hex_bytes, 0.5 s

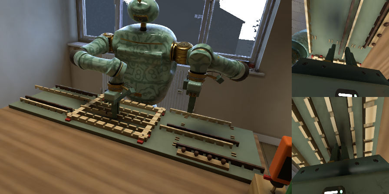R -104 413 746, 0 100 0, -36 0 -93, 7. L 209 326 688, 0 100 0, -36 0 -93, 30. Base. Camera 1231, 3 39 92, 100 -8 0

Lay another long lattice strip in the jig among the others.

7FD801894800800800FFF800800800800800800B96800800800
